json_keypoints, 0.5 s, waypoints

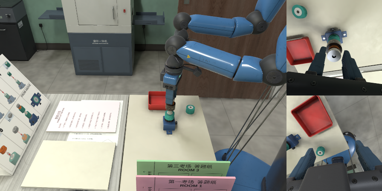R 483 -56 171, 0 0 -100, 0 -100 0, 94. L 467 153 157, 0 0 -100, 8 100 0, 38. Base. Camera 343 928 746, 24 -77 -60, -95 -30 0
{"right": {"points": [482.7, -55.8, 291.1, 482.6, 1.2, 171.1, 482.6, -112.8, 171.1]}, "left": {"points": [466.6, 153.3, 277.4, 469.1, 182.5, 157.4, 464.5, 124.4, 157.4]}, "base": [0.0, 0.0, 0.000]}

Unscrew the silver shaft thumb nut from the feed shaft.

{"left": {"points": [466.1, 153.5, 277.5, 493.3, 164.2, 157.5, 439.3, 142.3, 157.5]}, "base": [0.0, 0.1, 0.000]}
